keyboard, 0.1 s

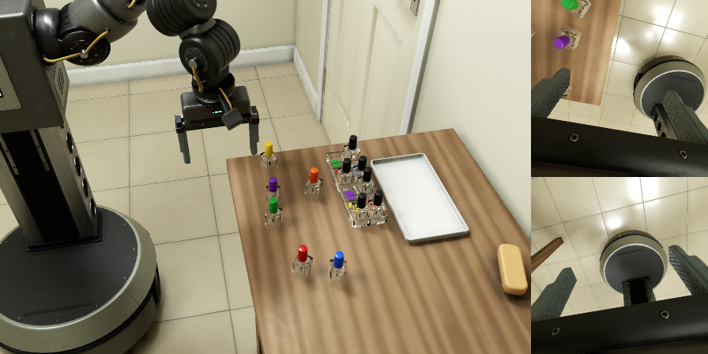R -561 605 534, 0 100 0, -98 0 -18, 110. L -92 649 731, 0 100 0, -98 0 -18, 110. Camera 789, -1 70 71, 100 2 0

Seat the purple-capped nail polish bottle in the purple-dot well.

L> x40
